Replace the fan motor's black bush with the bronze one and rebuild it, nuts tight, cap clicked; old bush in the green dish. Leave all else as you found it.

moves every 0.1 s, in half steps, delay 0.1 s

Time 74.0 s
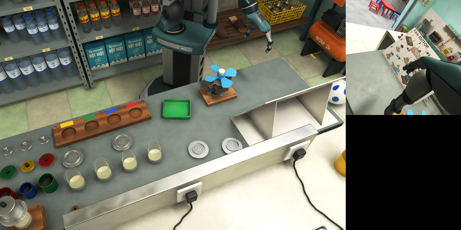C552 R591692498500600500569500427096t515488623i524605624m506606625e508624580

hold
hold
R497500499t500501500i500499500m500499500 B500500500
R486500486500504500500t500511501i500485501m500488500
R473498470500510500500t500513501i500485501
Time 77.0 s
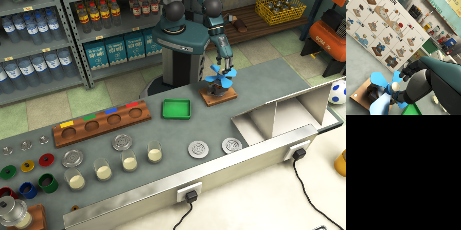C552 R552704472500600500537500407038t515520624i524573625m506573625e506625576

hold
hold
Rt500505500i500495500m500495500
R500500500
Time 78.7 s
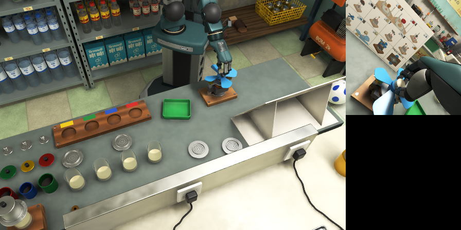C552 R552709472500600500537500407016t515531624i524562625m506561624e507625574

hold
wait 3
R500496500
hold
hold
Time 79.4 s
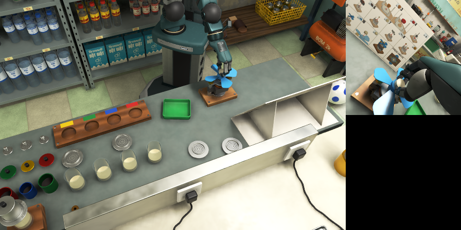C552 R552709472500600500537500407016t515530624i525562625m506561624e507625574

hold
R498492501
R498488501
R500486500
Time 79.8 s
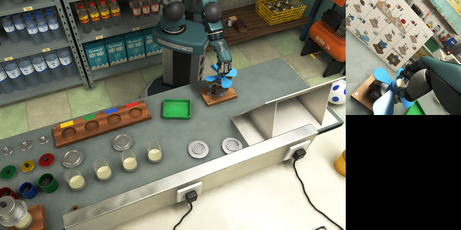C552 R552709472500600500537500407016t515530624i525562625m506561624e507625574

R501486502t504525491i497486495m499489496
R500490500
R500488500
R500488500
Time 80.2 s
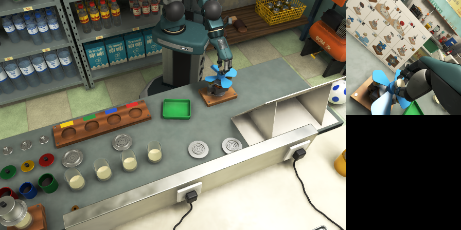C552 R552706472500600500537500407016t516530624i525562625m506561625e506625575

R500490500
R500494500
hold
hold
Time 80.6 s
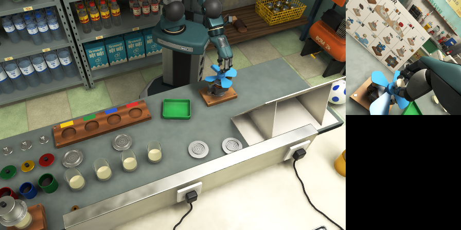C552 R552704472500600500537500407016t516530624i525562625m506561625e506625576

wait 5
R498492501t503524491m500491496
R503486501t503522492i497487495
R523482503500494500500t502521493m500492497
R548484506500490500500i497487496
R570500508500486500500t502520493i498488496m500493497
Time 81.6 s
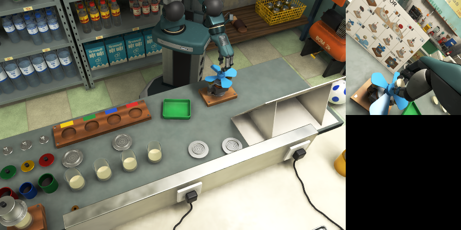C552 R554701472500600500539500408016t516530624i524562625m506561625e506625576

R586520510500482500500
R593536511500480500500t502521493i498487496m500492497
R594544513500482500500t502523492i497486495m499490496
R590552513499484498500t503526490i497484494m499489495
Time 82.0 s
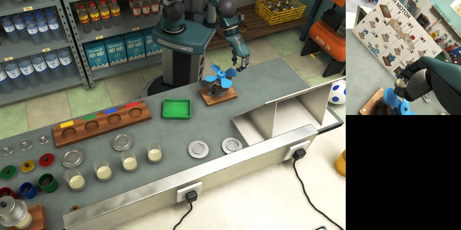C552 R570705474499600500550500413017t516530624i524562625m507561625e511626571

R587558512499484498500t503527490
R583564511500486500500
R574572513500488500500
R565580510499490498500
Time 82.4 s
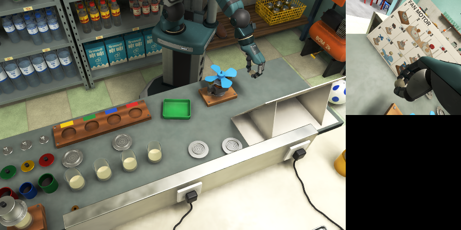C552 R588716476499600500560501420016t516530624i524562625m506561625e520630562

R553584508499492498500
R538584508
R522578506499498498500
R510560504
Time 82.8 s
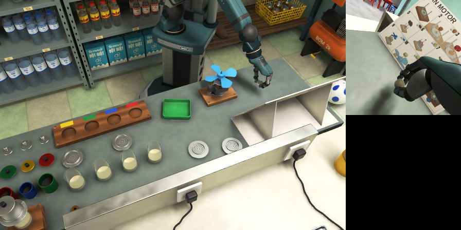C552 R598732477499600500564501423016t516530624i524562625m506561625e529635554

R503540501t501518494i498489496m500493497
R500520500500500500500t500506498i499496499m500498499
Rt500499500i500501500m500501500
Rt500497500i500503500m500503500
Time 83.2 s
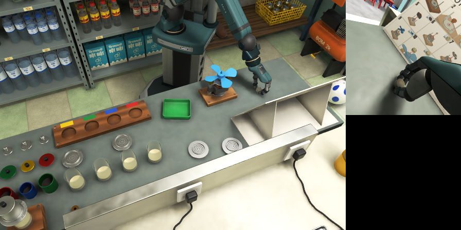C552 R600744478500600500565500424017t516530624i525563625m506561625e533638551

Rt500496500i500505500m500505500
Rt500491500i500511500m500512500
Rt500493500i499508500m500510500
Rm500506500
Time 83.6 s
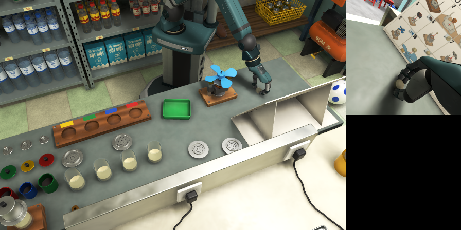C552 R600744478500600500565500424029t516524624i525569625m506568625e533638551

Rt499499500
hold
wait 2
R500478500
R498454501t500498500i500502500m500502500
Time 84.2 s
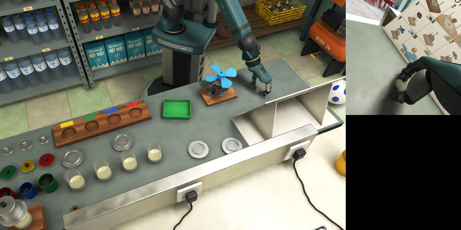C552 R600744478500600500565500424039t515520624i524574625m506573625e533638551

R492426501
R482408499500502500500m500502500
R464402496500506500500
R448408494500508500500
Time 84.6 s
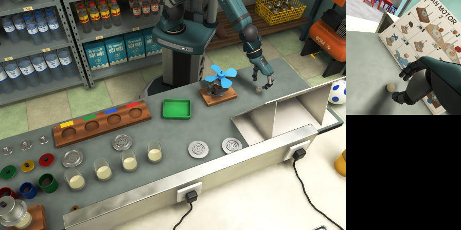C552 R599729477500600500564500423042t515518624i524575625m506575625e527634556

R432418491501512502500
R418430490501514502500
R409444488500516500500
R401456487500518500500
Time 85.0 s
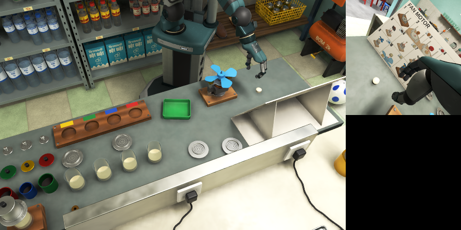C552 R585711476500600500558500418043t515518624i524576625m506576625e517628565

R394468485501520502500
R393482486501522502500
R400504487501520502500
R413524488501518502500
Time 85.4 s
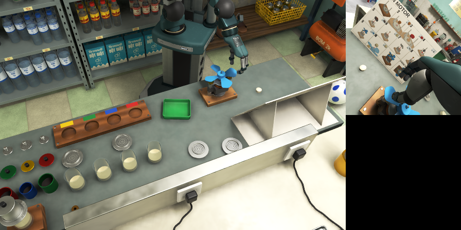C552 R564704474500600500545500411043t515518624i524576625m506576625e509625573

R444536491501512502500
R476536495
R492524497
hold
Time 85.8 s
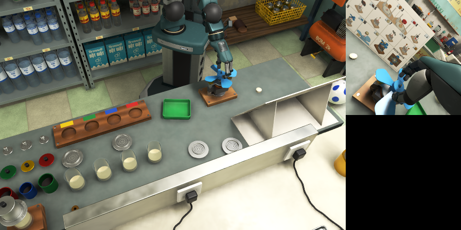C552 R553710472500600500537500407043t515518624i524576625m506576625e507625574

hold
R500500500t500505500i500495500m500495500
R500502500
Ri500495500m500495500
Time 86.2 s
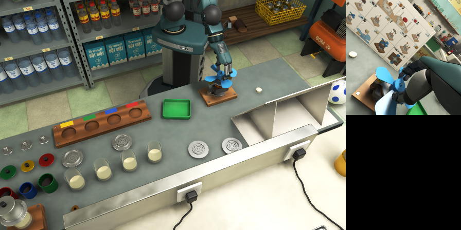C552 R552711472500600500537500407041t515519624i524574625m506575625e507625573

Rt500504500i500495500m500495500
Ri500495500m500495500
Rt500503500i500495500m500495500
Rt500501500i500499500m500499500
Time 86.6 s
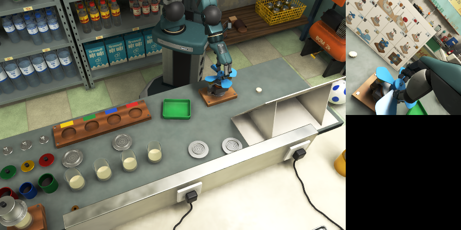C552 R552712472500600500537500407030t515524624i524568626m506568625e507625573

Rt501505499i500498499m500499499
Rt501508499i500497499m500498499
hold
Rt501508499i499495499m500496499
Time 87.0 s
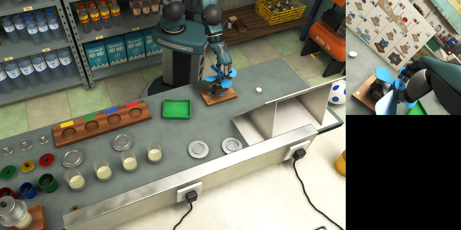C552 R552712472500600500537500407028t515524624i524567625m506568625e507625573

hold
hold
R500492500
R500478500
R500456500
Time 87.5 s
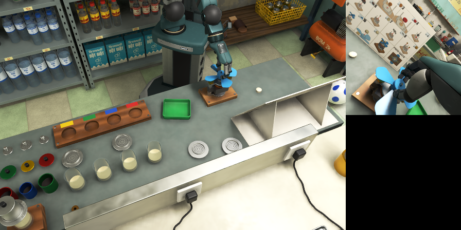C552 R552710472500600500537500407028t515524625i524567625m506567625e507625573

R505440502500498500500
R534446514500492500500
R565462525500484500500
R587492533500480500500
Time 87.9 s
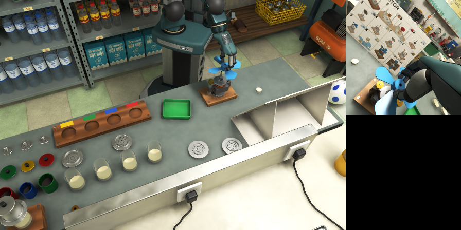C552 R557700474500600500541500409028t515524625i524567625m506567625e506625576

R596518538500478500500
R600534539500478500500
R598542539500478500500
R598546539499478498500
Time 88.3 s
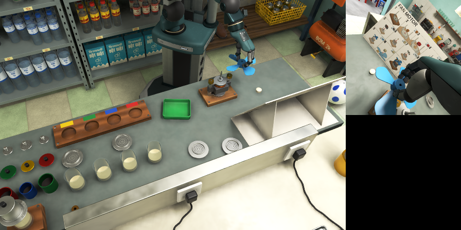C552 R576703481499600500556500417028t515524625i524567625m506567625e510625574

R597550540499480498500
R596552538499480498500
R594554539500482500500
R592556540502482499500
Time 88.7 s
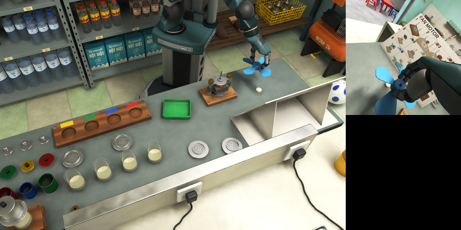C552 R596714488499600500568500426028t515524625i524567625m506567625e517627569

R591558538499484498500
R589562537499484498500
R586564536499484498500
R574568532499488498500
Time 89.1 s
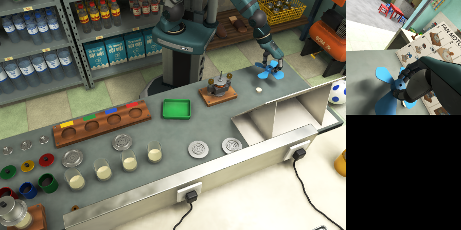C552 R614726496500600500576500435028t515524625i524567625m506567625e529632563

R558566526499490498500t500509498
R534554514
R514538507t500506498i500497499m500497499
R502520504t500502500i500499500m500499500
